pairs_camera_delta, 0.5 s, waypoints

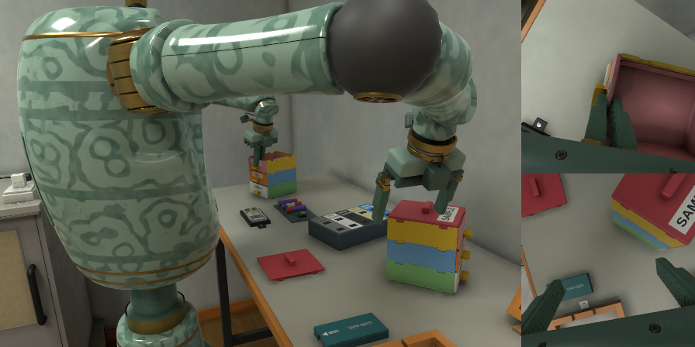R 257 65 696, -2 82 57, 97 -12 20, 110. L -9 -42 1422, -12 86 49, 81 -20 55, 6. Base. Camera 454, -6 -97 -25

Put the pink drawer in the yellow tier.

R: position x=+0 y=+0 z=+0 | L: position x=+0 y=+0 z=+0 grip=+28 | base forward=+0 left=+0 turn_left=+0.0
